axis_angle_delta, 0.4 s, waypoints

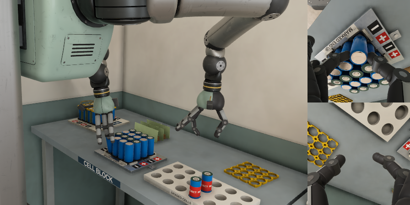R 539 -173 152, -1 0 -100, -56 83 1, 47, tips 0 -33 145, 23 101 131, 0 32 147, -23 100 132. L 386 159 89, 10 -17 -98, 75 66 -4, 25, tips 0 22 144, 23 -79 145, 0 -21 146, -23 -78 145. Base. Camera -371 -715 511, 73 64 -25, 67 -74 5

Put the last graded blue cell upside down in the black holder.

right position: -0.1 0.0 0.0; rotation: 0.75 -0.60 0.27 0.5; thumb: 0.0 0.0 0.0; index: 0.0 0.2 -0.2; middle: 0.0 0.0 0.0; ring: 0.0 0.4 -0.3
left position: 0.0 -0.1 -0.2; rotation: 0.76 0.65 -0.01 3.5; gripper: 1.0; thumb: 0.0 -2.5 -1.1; index: 0.0 0.0 0.0; middle: 0.0 3.6 -1.9; ring: 0.0 0.0 0.0
base: 0.0 0.0 0.0
